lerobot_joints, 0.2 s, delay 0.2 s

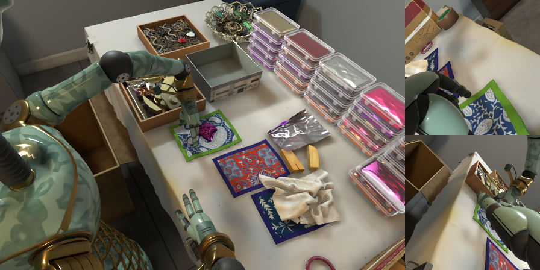R joints 138 85 46 125 -53 -55 -50, 316 -178 853, 10 15 -98, 20 97 17, 25, tips 47 87 62, 22 121 81, 4 129 86. L joints 116 -2 -13 61 52 -73 -116, 449 122 792, -8 0 -100, -2 100 0, 57, tips 13 8 104, 13 -87 104, 5 -37 63. Torso joints 549. Camera 192 -335 1476, 34 50 -79, 87 -50 6
{"right_j1.pos": 138.5, "right_j2.pos": 84.6, "right_j3.pos": 46.3, "right_j4.pos": 124.8, "right_j5.pos": -53.2, "right_j6.pos": -54.8, "right_j7.pos": -50.3, "right_grip.pos": 31, "right_thumb_x.pos": 46.7, "right_thumb_y.pos": 87.1, "right_thumb_z.pos": 62.3, "right_index_x.pos": 22.4, "right_index_y.pos": 120.5, "right_index_z.pos": 81.2, "right_middle_x.pos": 3.8, "right_middle_y.pos": 128.8, "right_middle_z.pos": 85.8, "left_j1.pos": 116.0, "left_j2.pos": -1.6, "left_j3.pos": -13.1, "left_j4.pos": 61.2, "left_j5.pos": 52.0, "left_j6.pos": -73.3, "left_j7.pos": -116.5, "left_grip.pos": 71, "left_thumb_x.pos": 12.9, "left_thumb_y.pos": 8.4, "left_thumb_z.pos": 103.9, "left_index_x.pos": 13.1, "left_index_y.pos": -86.5, "left_index_z.pos": 104.4, "left_middle_x.pos": 5.4, "left_middle_y.pos": -36.6, "left_middle_z.pos": 62.5, "t1.pos": 549.2}

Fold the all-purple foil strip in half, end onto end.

{"right_j1.pos": 138.5, "right_j2.pos": 84.6, "right_j3.pos": 46.3, "right_j4.pos": 124.8, "right_j5.pos": -53.2, "right_j6.pos": -54.8, "right_j7.pos": -50.3, "right_grip.pos": 31, "right_thumb_x.pos": 45.9, "right_thumb_y.pos": 87.5, "right_thumb_z.pos": 62.4, "right_index_x.pos": 22.1, "right_index_y.pos": 120.1, "right_index_z.pos": 81.7, "right_middle_x.pos": 3.6, "right_middle_y.pos": 128.3, "right_middle_z.pos": 86.6, "left_j1.pos": 116.0, "left_j2.pos": -1.7, "left_j3.pos": -12.8, "left_j4.pos": 62.9, "left_j5.pos": 50.9, "left_j6.pos": -75.1, "left_j7.pos": -116.2, "left_grip.pos": 71, "left_thumb_x.pos": 13.0, "left_thumb_y.pos": 8.3, "left_thumb_z.pos": 103.9, "left_index_x.pos": 13.1, "left_index_y.pos": -86.4, "left_index_z.pos": 104.5, "left_middle_x.pos": 5.4, "left_middle_y.pos": -36.6, "left_middle_z.pos": 62.9, "t1.pos": 549.2}
